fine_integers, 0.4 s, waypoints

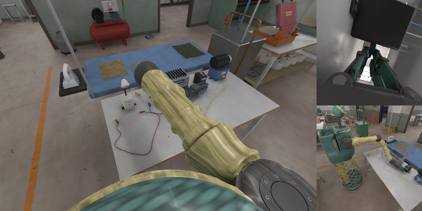R 742 -752 50, 15 -99 -2, 0 -2 100, 15. Base. Head -26 47. Camera 122 -35 739, 61 -30 -73, -44 -90 0
74214,-75163,4999,15898,1192,1213,1488,0,0,0,-4508,8194

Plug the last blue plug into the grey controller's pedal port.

74017,-74278,4977,15925,1241,1177,2976,-1,0,0,-4503,8195
